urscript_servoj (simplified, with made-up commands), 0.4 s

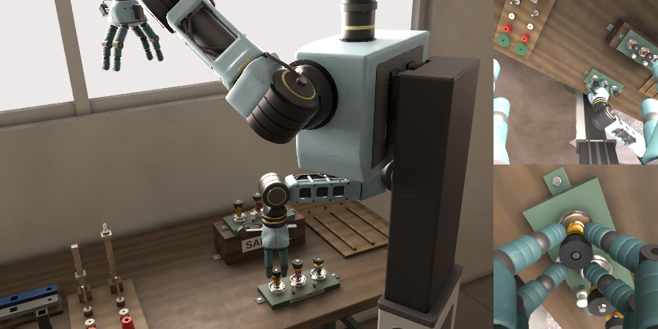R joints -12 -2 -47 101 -10 -94 99, 244 17 82, 0 0 -100, 59 -80 0, 13, tips 18 -15 131, 19 14 131, -19 14 131, -19 -15 131. L joints 131 5 -128 43 -40 101 -62, 559 117 606, 0 0 -100, 0 -100 0, 112, tips 19 66 131, 19 -66 131, -19 -66 131, -19 66 131. Torso joints 833. Base. Camera -323 847 777, 57 -73 -37, -80 -59 -5
right: servoj([-0.2089, -0.0359, -0.8244, 1.7572, -0.1791, -1.6359, 1.7318])
right: rq_move(225)
right: set_thumb([0.018, -0.015, 0.131])
right: set_index([0.019, 0.014, 0.131])
right: set_middle([-0.019, 0.014, 0.131])
right: set_ring([-0.019, -0.015, 0.131])
left: servoj([2.2866, 0.0903, -2.2422, 0.7467, -0.6942, 1.7650, -1.0793])
left: rq_move(0)
left: set_thumb([0.019, 0.066, 0.131])
left: set_index([0.019, -0.066, 0.131])
left: set_middle([-0.019, -0.066, 0.131])
left: set_ring([-0.019, 0.066, 0.131])
set_torso([0.833])
set_base([0.000, 0.000, 0.0000])

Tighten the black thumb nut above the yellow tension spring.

right: servoj([-0.1847, -0.0170, -0.8483, 1.7534, -0.1520, -1.6394, 1.6500])
right: rq_move(226)
right: set_thumb([0.018, -0.014, 0.132])
